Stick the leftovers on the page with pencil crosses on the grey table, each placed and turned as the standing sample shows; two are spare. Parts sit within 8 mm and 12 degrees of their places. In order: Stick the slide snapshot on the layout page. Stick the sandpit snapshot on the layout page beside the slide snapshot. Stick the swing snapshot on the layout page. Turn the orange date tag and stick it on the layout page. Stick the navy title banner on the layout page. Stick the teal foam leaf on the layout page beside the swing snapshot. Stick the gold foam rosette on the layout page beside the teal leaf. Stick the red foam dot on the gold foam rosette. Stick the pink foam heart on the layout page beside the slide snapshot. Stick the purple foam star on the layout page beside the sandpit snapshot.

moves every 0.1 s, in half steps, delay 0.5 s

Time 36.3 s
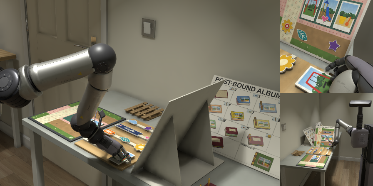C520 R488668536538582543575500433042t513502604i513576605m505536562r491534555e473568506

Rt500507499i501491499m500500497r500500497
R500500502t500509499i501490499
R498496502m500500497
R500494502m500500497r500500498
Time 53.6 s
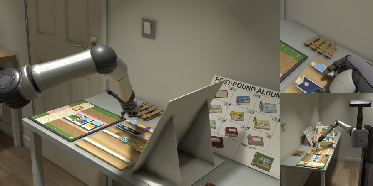C520 R492657594466589530567500575024t513514604i512564605m505537563r492534556e474571509

R491516507
R484532512
R481544515
R484544512
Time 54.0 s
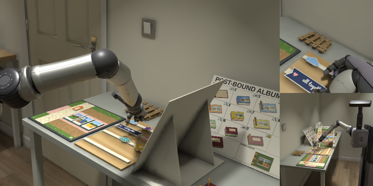C520 R496659591466589530567500575024t513514604i513564605m505537563r492534556e474572507

R489532506
R493520503
hold
hold
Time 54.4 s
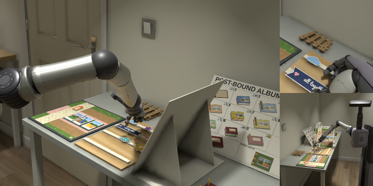C520 R494662592466589530567500575024t513514604i513564605m505537563r492534556e475575509

R498500500
Rt500504500i500495500
Rt500512500i500488500
Rt500512500i500487500
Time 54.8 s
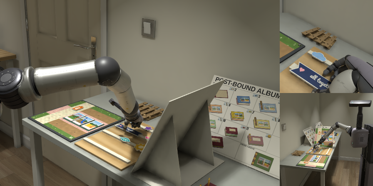C520 R493667593466589530567500575024t513514604i513564605m505537563r492534556e476579509

Rt500511500i500493500
Rt500500499i501496498m500500499
Rt500505498i502491497m500500498r500500498
Rt500508498i502487497m500500497
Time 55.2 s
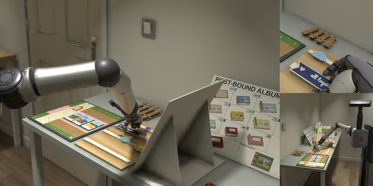C520 R493668593466589530567500575018t513517605i512560606m505537563r492534556e476579509

R498498500t500509498r500500497
R496496499t500509498i501487497m500500497
R496494499m500500497r500500498
R496490499r500500498
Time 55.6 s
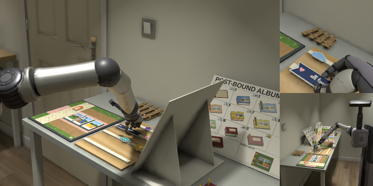C520 R493667593466589530567500575008t513525604i513555605m505537562r492534555e476579509

R498482500t501508498i502490497m500500497r500500498
R498476500t500505499i501493498r500500498
Rt500504499i501494498r500501498
R498488500r500501499
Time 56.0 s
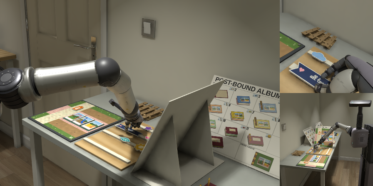C520 R493667593466589530567500575007t513525604i513553606m505537558r492534552e476579509

Rm500500501
hold
hold
R483486515
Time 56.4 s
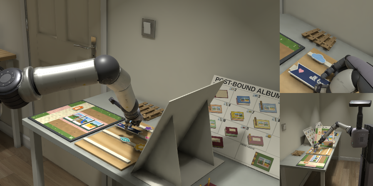C520 R493664593466589530567500575008t513524605i513552606m505537556r492534550e475576509

R468476533
R446472560
R428478579
R416488592
R411494597500502500500
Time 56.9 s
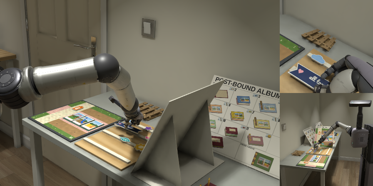C520 R492664593466589530567500575008t513523605i513551605m506537556r492535550e475576509

R411500597
R411506597
R411514595500502500500
R414522591
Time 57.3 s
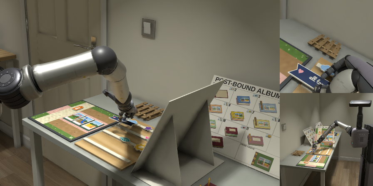C520 R482660605466589530567500575008t513523605i513551605m506537556r492535550e471571520

R424530581
R436534567500502498500
R456536545r500500501
R473534526
